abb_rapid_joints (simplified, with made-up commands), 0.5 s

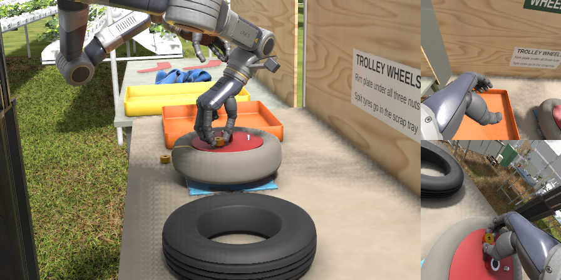R joints 13 75 -105 63 101 -103 -152, 417 -115 111, -1 0 -100, -92 -40 1, 21, tips 17 29 124, 24 65 126, 6 64 125, -10 42 57, -22 42 51. L joints 96 30 -68 109 65 -71 18, 463 295 240, 23 -64 -73, -96 -28 -6, 63, tips 15 -8 124, 21 -86 125, 4 -86 125, -12 -87 122, -28 -89 109. Torso joints 717. Base. Camera 286 -1257 457, 9 95 -29, 99 -11 -3
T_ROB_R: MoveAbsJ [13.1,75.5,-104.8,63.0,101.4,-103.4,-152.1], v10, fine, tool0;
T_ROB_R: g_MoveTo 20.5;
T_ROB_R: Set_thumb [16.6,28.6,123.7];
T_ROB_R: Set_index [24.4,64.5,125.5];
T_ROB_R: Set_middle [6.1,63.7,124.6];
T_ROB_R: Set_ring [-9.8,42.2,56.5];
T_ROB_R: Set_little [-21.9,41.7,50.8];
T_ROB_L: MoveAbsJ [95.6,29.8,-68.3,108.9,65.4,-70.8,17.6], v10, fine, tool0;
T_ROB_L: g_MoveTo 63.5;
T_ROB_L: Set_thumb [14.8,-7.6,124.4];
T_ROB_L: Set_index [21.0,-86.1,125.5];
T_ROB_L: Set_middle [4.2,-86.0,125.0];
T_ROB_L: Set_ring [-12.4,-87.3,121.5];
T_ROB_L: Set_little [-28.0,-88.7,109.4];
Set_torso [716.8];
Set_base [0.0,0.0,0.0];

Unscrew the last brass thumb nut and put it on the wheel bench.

T_ROB_R: MoveAbsJ [25.7,72.1,-100.2,65.3,110.0,-92.5,-121.7], v150, fine, tool0;
T_ROB_R: g_MoveTo 37.3;
T_ROB_R: Set_thumb [14.8,20.8,124.8];
T_ROB_R: Set_index [24.3,73.3,125.6];
T_ROB_R: Set_middle [6.1,72.4,124.6];
T_ROB_R: Set_ring [-10.3,42.2,61.1];
T_ROB_R: Set_little [-21.8,40.7,53.8];
T_ROB_L: MoveAbsJ [95.6,29.9,-68.2,109.1,65.5,-70.9,17.7], v10, fine, tool0;
T_ROB_L: g_MoveTo 63.8;
T_ROB_L: Set_thumb [15.1,-7.4,124.3];
T_ROB_L: Set_index [21.0,-86.0,125.4];
T_ROB_L: Set_middle [4.2,-85.7,125.0];
T_ROB_L: Set_little [-28.0,-88.7,109.5];
